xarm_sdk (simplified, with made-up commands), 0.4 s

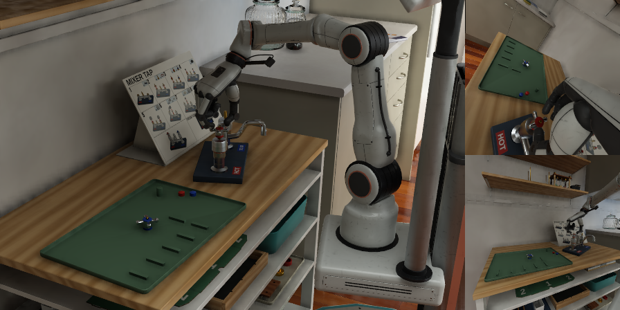R 523 -161 160, -1 0 -100, 65 76 0, 20, tips 25 36 157, 24 92 156, 9 62 106, -14 57 93, -30 56 85. Base. Camera 106 1601 857, 19 -90 -40, -98 -21 1
arm.set_servo_cartesian([522.7, -161.4, 160.4, -179.8, -0.2, 139.3])
arm.set_gripper_position(124)
arm.move_thumb(24.8, 35.7, 156.6)
arm.move_index(24.3, 92.1, 156.5)
arm.move_middle(8.7, 61.7, 105.6)
arm.move_ring(-13.7, 57.2, 93.5)
arm.move_little(-30.3, 55.5, 84.6)
base.move(0.0, 0.0, 0.0)

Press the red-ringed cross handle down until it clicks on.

arm.set_servo_cartesian([522.5, -161.3, 166.6, -179.9, -0.2, 139.3])
arm.set_gripper_position(88)
arm.move_thumb(24.0, 40.9, 155.0)
arm.move_index(24.0, 92.6, 156.4)
arm.move_middle(8.4, 62.0, 105.2)
arm.move_ring(-13.8, 57.3, 93.5)
arm.move_little(-29.8, 55.6, 85.0)
base.move(-0.1, 0.0, 0.0)
